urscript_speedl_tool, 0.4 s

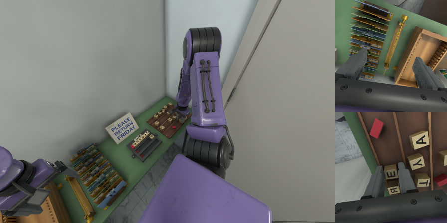R 90 608 505, 0 100 0, -71 0 70, 30. L -344 420 66, 0 100 0, -53 0 -85, 94. Base. Head -58 46. Camera 632, 0 72 69, 100 0 0

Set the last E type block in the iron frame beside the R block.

speedl(in_tool([0.000, 0.000, 0.000, -0.01, -0.02, 0.00]), a=5) # right
rq_move(220) # right
speedl(in_tool([0.000, 0.000, 0.000, 0.00, 0.00, 0.00]), a=5) # left
rq_move(0) # left
set_base([0.000, 0.000, 0.000])
set_head([0.00, 0.00])
